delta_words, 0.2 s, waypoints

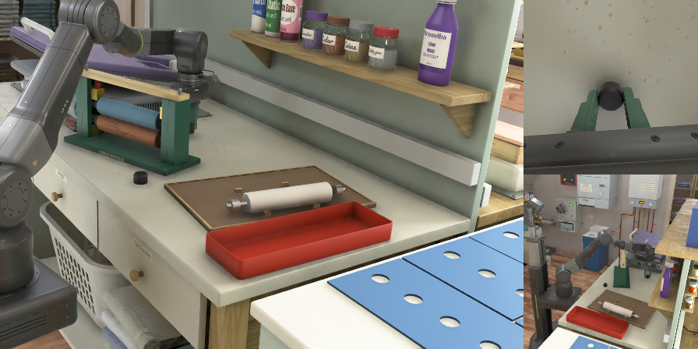R -161 539 1774, 0 100 0, -57 0 -82, 30. Camera 570, 3 35 94, 100 -7 0

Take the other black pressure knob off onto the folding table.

R left 1 down 5 close 30
